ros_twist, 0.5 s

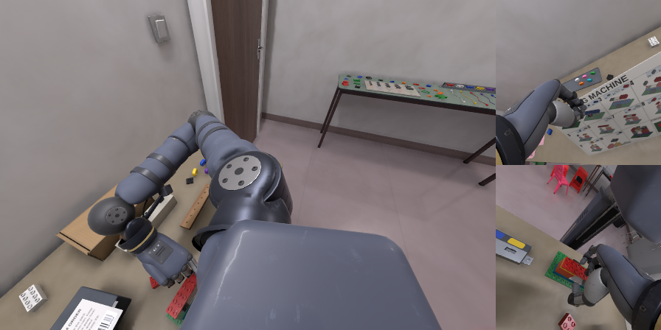R 238 -175 106, 0 0 -100, -92 38 0, 27, tips 16 20 107, 15 80 112, 6 43 74, -10 40 66, -21 39 59. L 397 359 322, 0 0 -100, -100 0 0, 0, tips 15 -41 124, 23 -50 125, 6 -49 125, -10 -41 60, -22 -40 55. Base. Head -83 46. Camera 59 -80 602, 8 -69 -72, -99 -12 0

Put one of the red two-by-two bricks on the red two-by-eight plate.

right_twist: {linear: {x: 0.001, y: 0.000, z: 0.049}, angular: {x: 0.00, y: 0.00, z: 0.00}}
right_gripper: {position: 0.024}
right_thumb: {thumb_x: 0.000, thumb_y: 0.000, thumb_z: 0.000}
right_index: {index_x: 0.002, index_y: -0.005, index_z: -0.003}
right_middle: {middle_x: 0.000, middle_y: 0.000, middle_z: 0.000}
right_ring: {ring_x: 0.000, ring_y: 0.000, ring_z: 0.000}
right_little: {little_x: 0.000, little_y: 0.000, little_z: 0.000}
left_twist: {linear: {x: 0.000, y: 0.000, z: 0.000}, angular: {x: 0.00, y: 0.00, z: 0.00}}
left_gripper: {position: 0.000}
left_thumb: {thumb_x: 0.000, thumb_y: 0.000, thumb_z: 0.000}
left_index: {index_x: 0.000, index_y: 0.000, index_z: 0.000}
left_middle: {middle_x: 0.000, middle_y: 0.000, middle_z: 0.000}
left_ring: {ring_x: 0.000, ring_y: 0.000, ring_z: 0.000}
left_little: {little_x: 0.000, little_y: 0.000, little_z: 0.000}
cmd_vel: {linear: {x: 0.000, y: 0.000}, angular: {z: 0.000}}
head: {pan: 0.00, tilt: 0.00}
